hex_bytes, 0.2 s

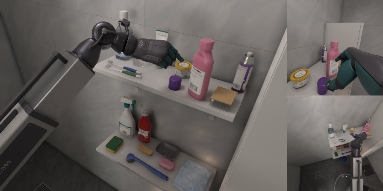R 97 279 635, 59 71 40, 79 -39 -47, 40, tips 15 7 122, 16 89 122, 6 36 86, -9 31 79, -18 32 70. Camera 1753, 2 55 83, 100 -4 0

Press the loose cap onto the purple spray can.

7BE75D84B7B6883998914800800800800800800800800800800800800800800800
